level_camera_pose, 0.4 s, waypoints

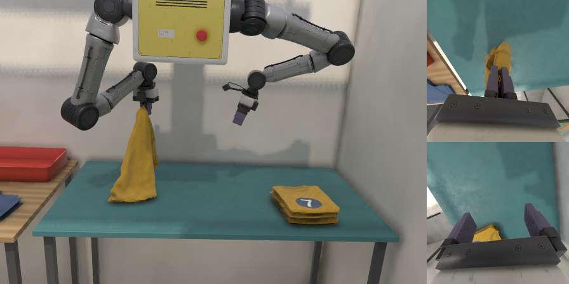R 122 358 1542, -34 94 4, 13 0 99, 94. L -263 360 1582, 2 100 7, 95 1 -31, 6. Base. Camera 668, 1 29 96, 100 -5 0
R530590636466594504513500599094 L434590646502600507595501469006 B500500500

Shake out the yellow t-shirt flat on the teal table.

R530589636466594504513500599094 L432573655502600509597500477007
